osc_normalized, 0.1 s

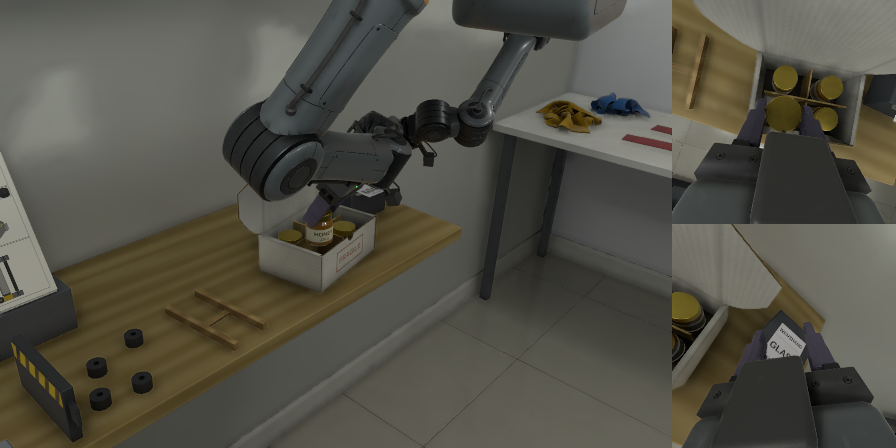R 403 -210 155, 82 0 -57, 40 -71 58, 54. L 341 35 136, 54 0 -84, 0 -100 0, 49. Base. Camera -240 935 660, 46 -76 -46, -85 -53 3

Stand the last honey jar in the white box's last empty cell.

[0.000, 0.000, 0.000, 0.000, 0.000, 0.000, -0.16, 0.000, -0.002, -0.082, 0.008, 0.002, -0.006, 0.04, 0.000, 0.000, 0.000]
